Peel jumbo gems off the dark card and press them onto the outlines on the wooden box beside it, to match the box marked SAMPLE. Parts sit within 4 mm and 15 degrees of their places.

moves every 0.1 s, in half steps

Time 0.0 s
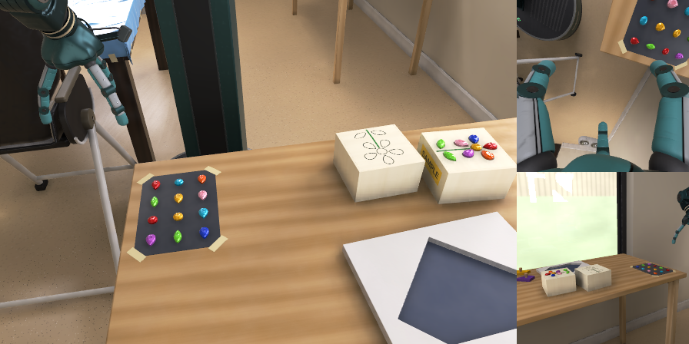C540 R419597414500600500490500401148t500416653i573542653m427542653e428515456

hold
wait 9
B504500505
B515500517
B529501535
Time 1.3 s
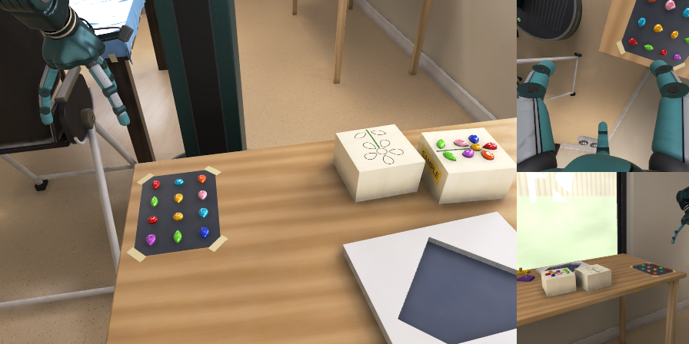C540 R420597412500600500491500400148t500416653i573542653m427542653e429515454

R502504493 B543502551
R505506488 B554503563
B560504569
B562504572
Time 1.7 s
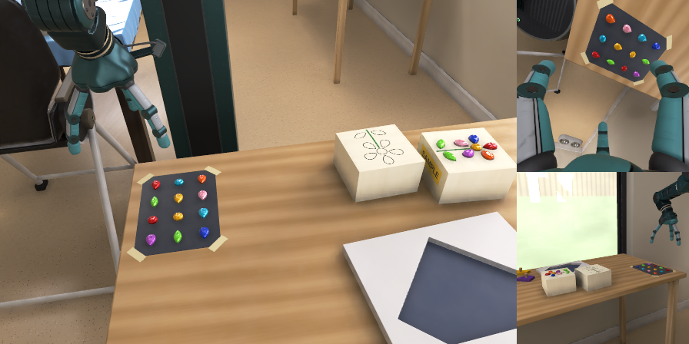C540 R443597388500600500508500400148t500416653i573542653m427542653e445514432

R503500503 B559504569
B553503561
B542502549
B529501533
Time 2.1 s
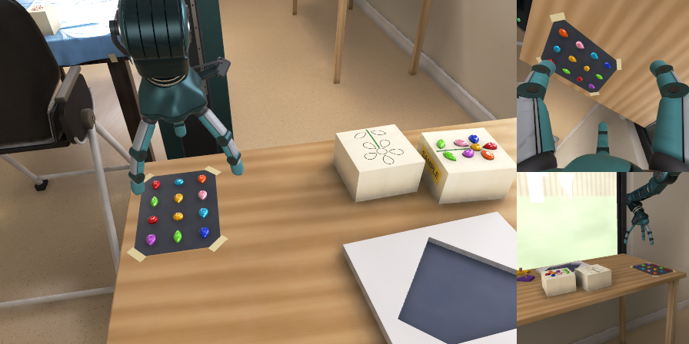C540 R471598369500600500526500403148t500416653i573542653m427542653e465514412

R495498504 B514501517
R494496505
R492494506
hold
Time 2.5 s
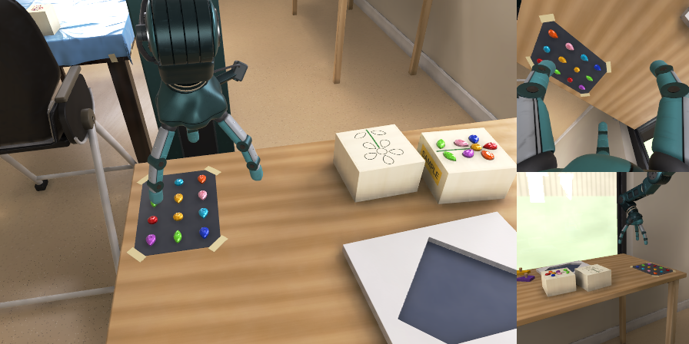C540 R475597367500600500529500404148t500416653i573542653m427542653e468514409

hold
hold
R501512502t500502500i499499500m501499500 B500500500
R496522514500498500500t500507500i494497500m506497500
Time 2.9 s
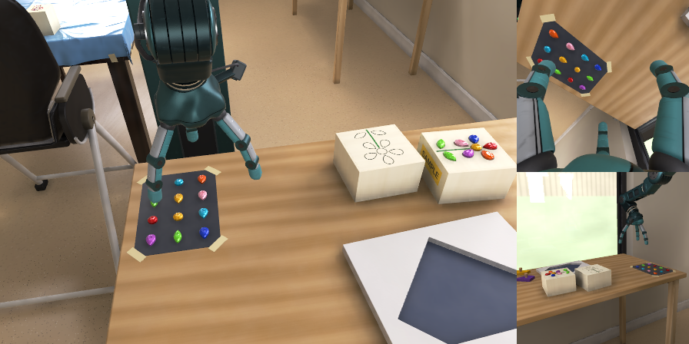C540 R475598366500600500529500404148t500416653i573542653m427542653e468515410

R491534530500496500500t500512500i490494500m510494500
R489544537500494500500t500511500i490494500m510494500
R488560549500494500500t500508500i491495500m509495500
R486570558500492500500t500505500i491495500m509495500
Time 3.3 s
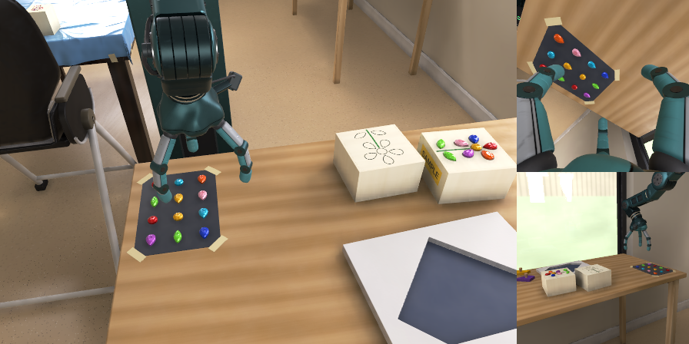C540 R473607374500600500532500405124t500429653i561535653m439535653e467523416

R483576574500490500500t500504500i491495500m509495500
R479574582500490500500t500505500i491495500m509495500
R476564584500490500500t500507500i491495500m509495500
R478554580500492500500t500508500i490494500m510494500
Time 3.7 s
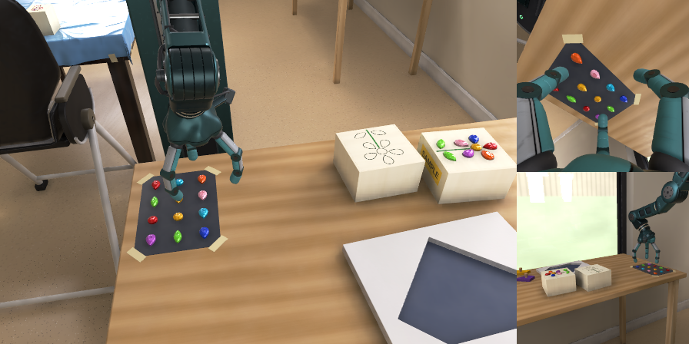C540 R469622390500600501539501408104t500436653i551529653m449529653e463538433

R484542568500494500500t500508500i490494500m510494500
R486534556500494500500t500508500i490494499m510494499
R491522539t500508500i490494494m510494494
R493514526500498500500t500508500i489494489m511494489
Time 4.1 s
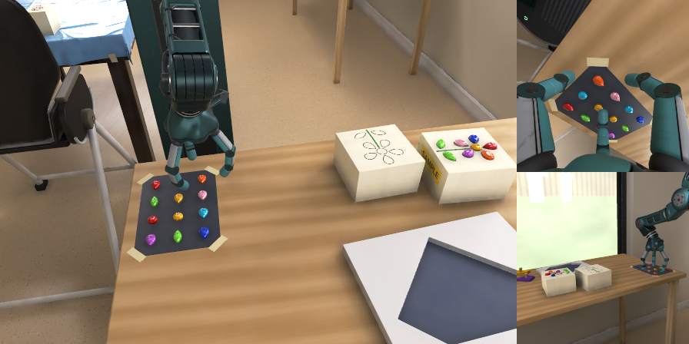C540 R466629401500600501542500409082t500444653i540523652m460523652e461545445

R496506514t500509499i489494485m511494485
Rt500511495i490494489m510494489
Rt500512491i491495494m509495494
Rt500511488i491495498m509495498
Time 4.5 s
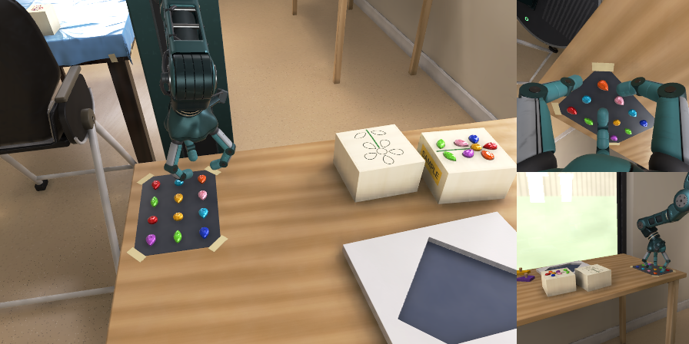C540 R466630404500600500543500409050t500459648i525515637m475515637e460546447

Rt500512488i495497499m505497499
Rt500510492i495497500m505497500
Rt500508496
Rt500506499
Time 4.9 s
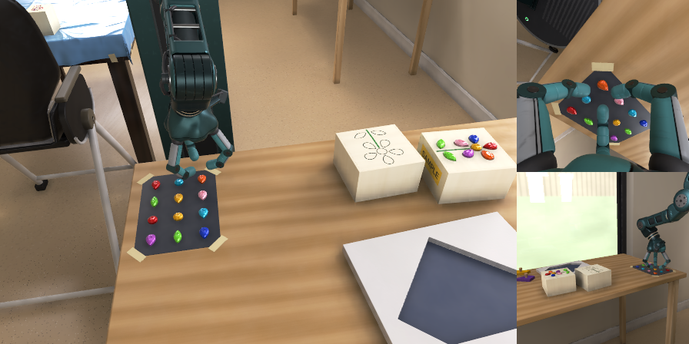C540 R466630404500600501542500409031t500472637i519511637m481511637e460546447

Rt500505500
Rt500505500
Rt500503500i498499499m502499499
Rt500504498i495497497m505497497
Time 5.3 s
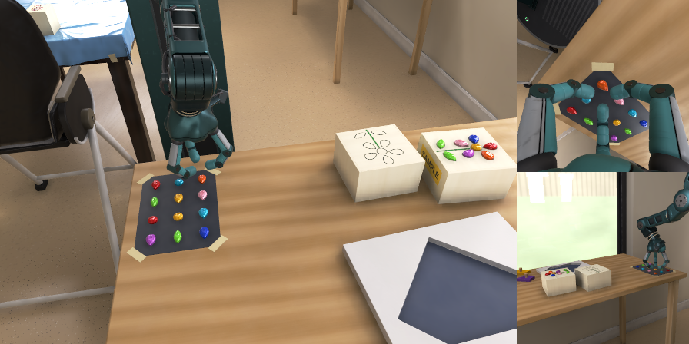C540 R466630404500600501542500409025t500478637i518510637m482510637e460546447

Rt500501500i501500500m499500500
hold
R500506500t500500501
R500516503
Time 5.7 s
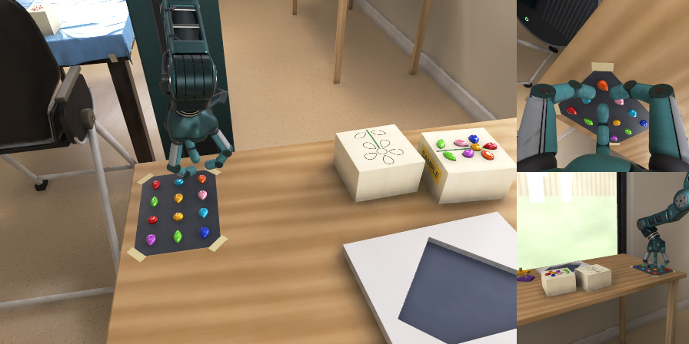C540 R466630404500600501542500409025t500479636i518510636m482510636e461545446

R500524503498500501500
R500530503
R498530501
R500524500
